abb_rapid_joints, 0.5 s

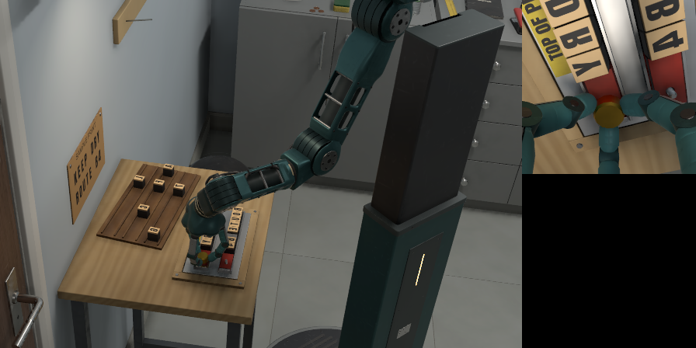R joints -91 19 76 -40 -95 -91, 144 408 35, 0 1 -100, -100 4 0, 22, tips 0 -21 151, 17 10 151, -15 8 152. Torso joints 805. Base. Camera -946 1174 1239, 62 -53 -58, -61 -79 7
MoveAbsJ [-90.7,19.1,76.0,-39.9,-95.4,-90.6], vmax, fine, tool0;
g_MoveTo 22.1;
Set_thumb [0.0,-21.3,151.4];
Set_index [17.0,9.8,151.2];
Set_middle [-14.7,8.5,151.5];
Set_torso [805.1];
Set_base [0.0,0.0,0.0];

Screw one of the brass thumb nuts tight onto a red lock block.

MoveAbsJ [-90.7,18.1,77.6,-40.0,-92.7,-95.9], vmax, fine, tool0;
g_MoveTo 24.5;
Set_thumb [0.0,-22.0,151.0];
Set_index [17.1,10.2,150.8];
Set_middle [-17.3,10.3,152.2];
